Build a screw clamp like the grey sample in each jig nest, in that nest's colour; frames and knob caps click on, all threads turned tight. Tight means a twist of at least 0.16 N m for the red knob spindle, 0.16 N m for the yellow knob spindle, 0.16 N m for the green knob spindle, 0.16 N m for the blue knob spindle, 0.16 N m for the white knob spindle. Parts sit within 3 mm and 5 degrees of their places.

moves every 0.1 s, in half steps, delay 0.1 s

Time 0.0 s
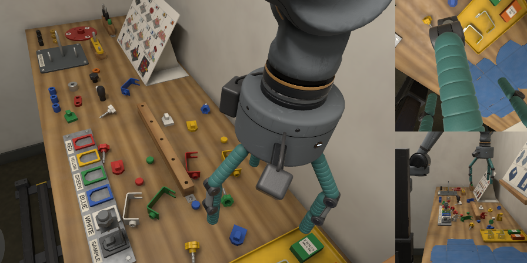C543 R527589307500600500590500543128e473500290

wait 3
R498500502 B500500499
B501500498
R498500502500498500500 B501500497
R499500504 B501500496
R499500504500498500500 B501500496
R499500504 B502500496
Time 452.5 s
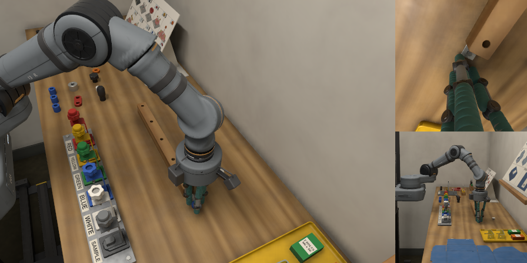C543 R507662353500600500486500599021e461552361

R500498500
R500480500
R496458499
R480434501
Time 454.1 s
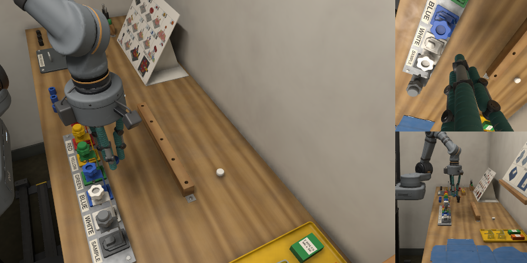C543 R456623356502600500486500599021e409518369

R424510506
R458522503
R486524500
R500516500
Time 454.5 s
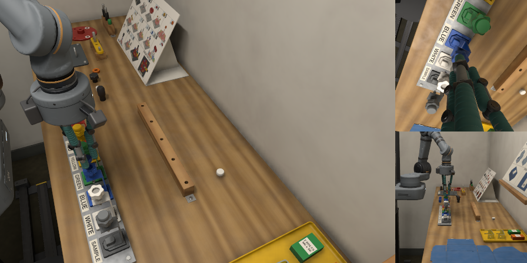C543 R443625357501600500486500599021e397516371

hold
hold
hold
R500502500
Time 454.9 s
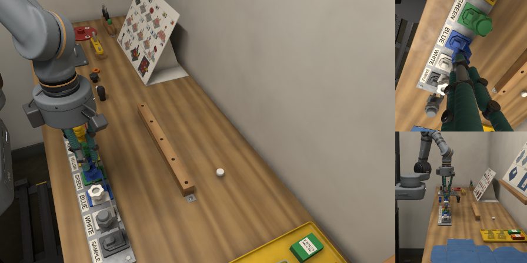C543 R443627357500600500486500599021e398516371

R500506500
R500510500
R500510500
R500510500
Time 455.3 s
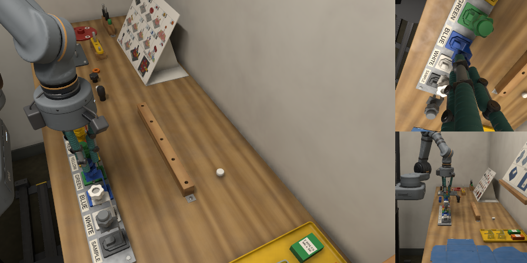C543 R443628357500600500486500599021e399516370

R500512500
R500512500
R500508500
R500500500
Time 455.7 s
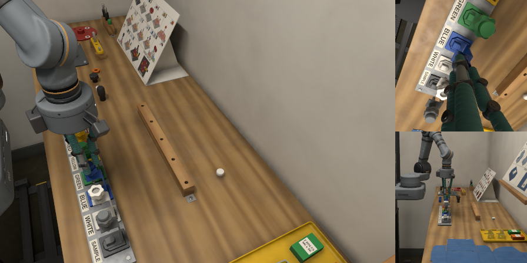C543 R443630357500600500486500599021e401517370

hold
hold
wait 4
R500504500
R500510500
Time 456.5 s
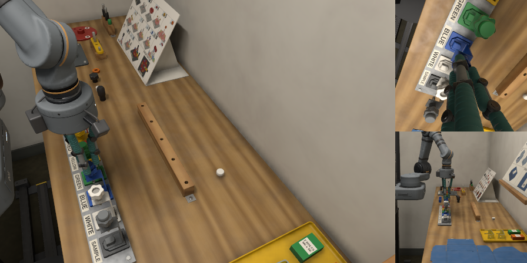C543 R443630357500600500486500599021e401517370

R500514500
R500518502
R500520502
hold
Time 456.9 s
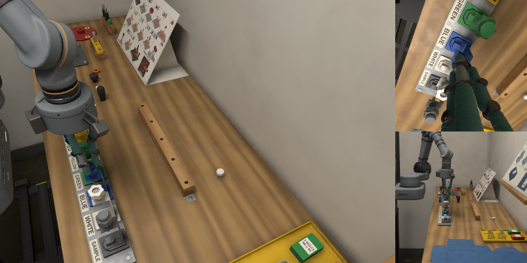C543 R443630357501600500486500599021e401517370

hold
R500510500
R500502500500500500512
R500500500
hold
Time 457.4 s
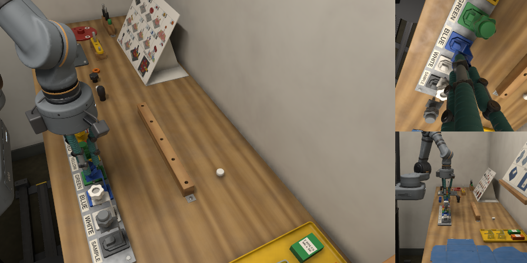C543 R443631357500600500486500599023e401517370

hold
R502496500
R504480501
R513466504500500500517
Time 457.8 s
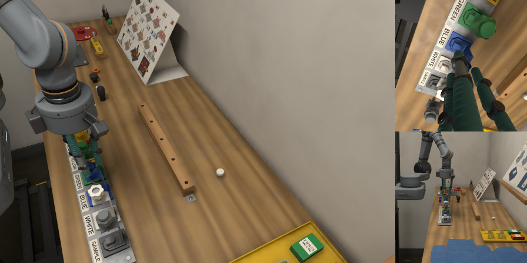C543 R443630357501600500486500599033e400517370

R543472513
R576486522
R598502527
R604510530
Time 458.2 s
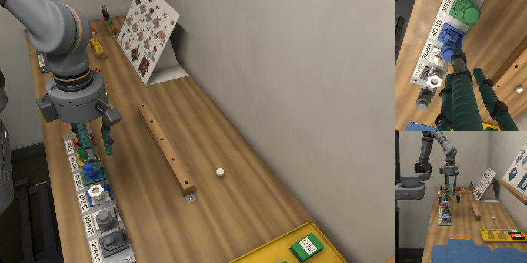C543 R455625361500600499486501599049e409518371

R604514532
R604516532
R606520530
R604524530
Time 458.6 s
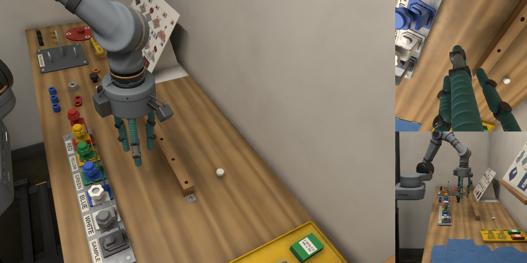C543 R477628367499600499486501599050e429525372

R604528530502500498500
R604530530
R602534528
R600540529
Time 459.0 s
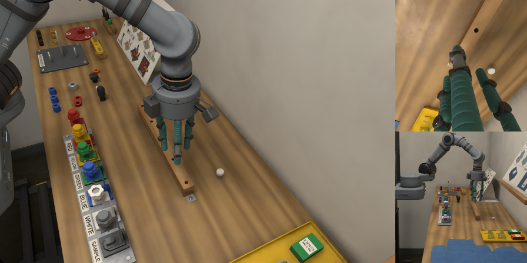C543 R499634373499600499486501599050e449535373

R598546527
R591552526502500498500
R574558520
R555560515
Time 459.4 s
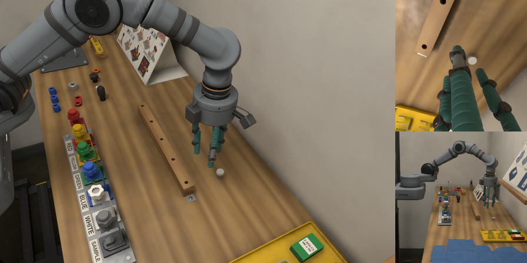C543 R519644379498600499486501599050e467550375

R532548507
R515534504
R504518501
hold
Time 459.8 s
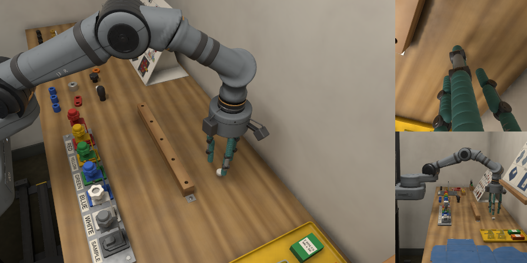C543 R525653380499600499486500599050e471556375

hold
hold
R500510498
R500522498500500500483
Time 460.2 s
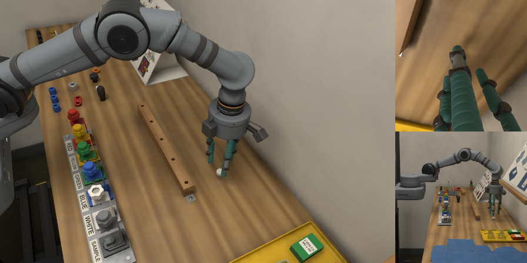C543 R525654380500600500486500599050e471556375

R500534500
R502540500e505530503
R500530500
R500514500
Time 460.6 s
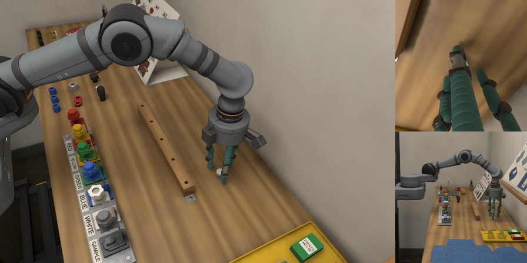C543 R525660380500600500486500599050e472560375

R500504500
R500502498500500500460
R500500500500500500460
hold
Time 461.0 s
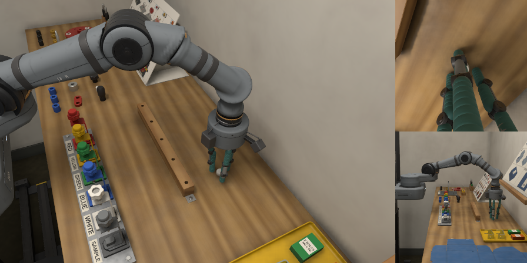C543 R525662380500600500486500599028e472562375

hold
hold
hold
hold
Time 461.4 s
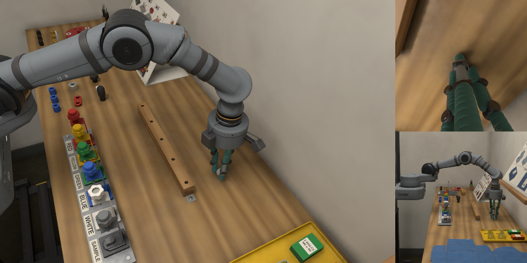C543 R525662380500600500486500599021e472562376

hold
R500496500
R498478498500496500500
R493456497500490500500
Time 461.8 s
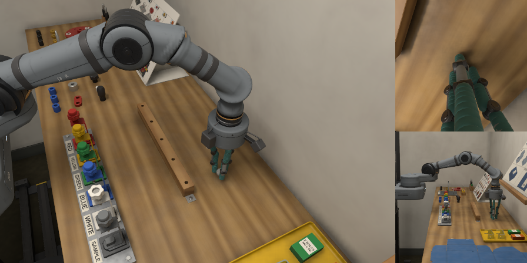C543 R525662380500600500486500599021e472561375

R478434487500474500500
R458422478500456500500
R438420469500442502500
R425428461498436502500
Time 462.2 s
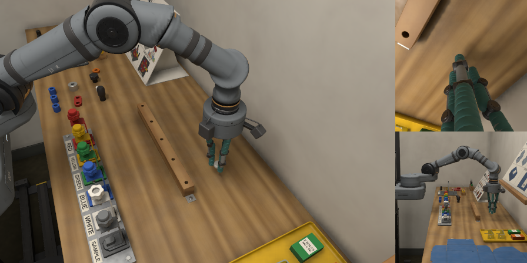C543 R521649378501600500467500595021e466550374

R418438456498434502500
R411446453499434504500
R407452450499434504500
R405460450499436504500
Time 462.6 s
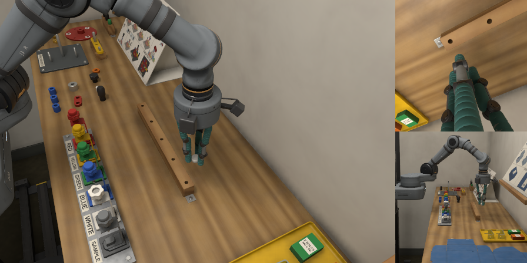C543 R504635369501600500427501569021e450534370

R405466450498440502500
R403468449498440502500
R400472447499442504500
R400476445499446504500
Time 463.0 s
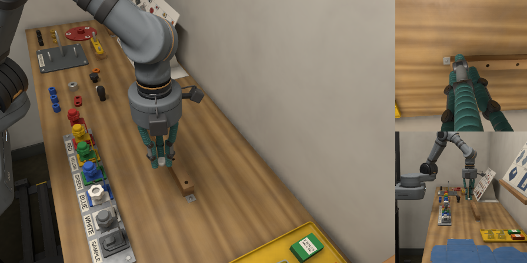C543 R483626358502600500404502530021e432522366

R398482445499450504500
R398488447499456504500
R409498452499470504500
R427510459498484502500
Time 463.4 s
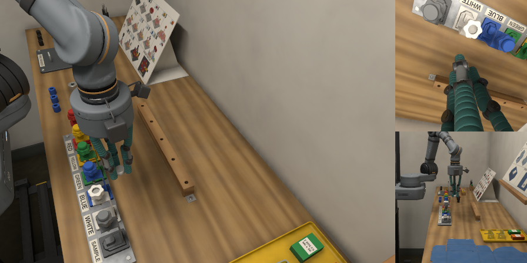C543 R462622347501600501400501493021e415516365

R458522476
R484526490
R498518498
hold
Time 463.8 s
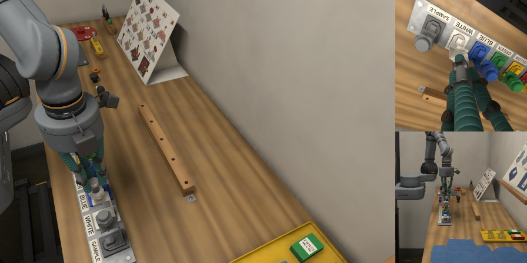C543 R451626341501600500401501486021e411515365

hold
hold
R500502500
R500506500
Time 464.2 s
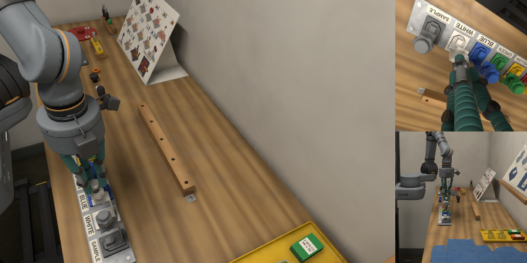C543 R451626341500600500401500486021e411515365

R498510500
R498510500
R500510500
R502512498
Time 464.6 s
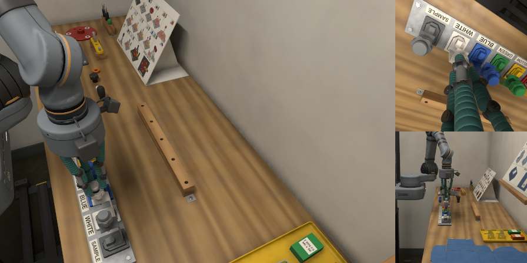C543 R451628341500600500401500486021e413516364

R500512500
R500510500
R500508500
R500500500
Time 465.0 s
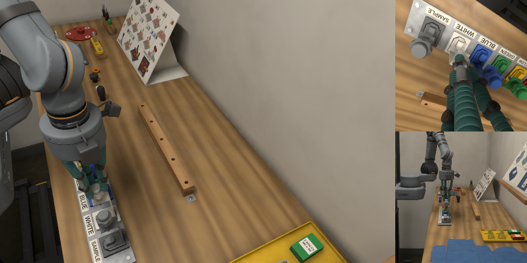C543 R451630341501600500401500486021e414516363

hold
hold
hold
hold
hold
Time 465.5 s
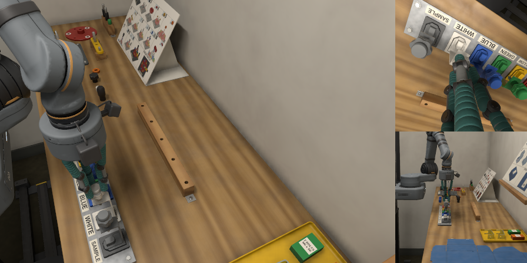C543 R451630341500600500401500486021e414516363

R500502500
R500506500
R500510500
R500514500
R500520500
R500520500
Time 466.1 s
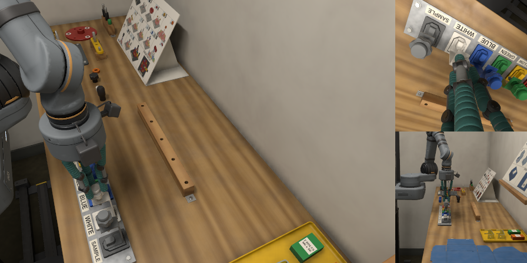C543 R451631341501600500401501486021e414516363

hold
hold
R500510500
R500502500500500500512
R500500500
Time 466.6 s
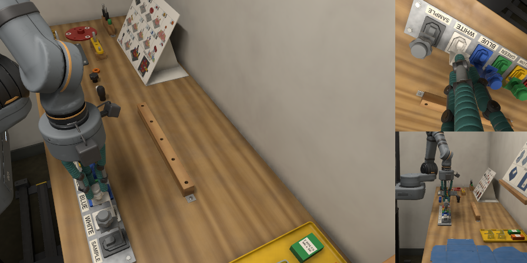C543 R451631341501600500401501486021e413516363

hold
hold
hold
hold
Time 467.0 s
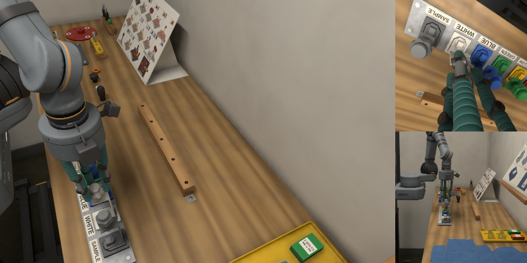C543 R451631341501600500401501486033e413516363

R500498500
R500480500
R502456502500500500540
R513432508500500500540
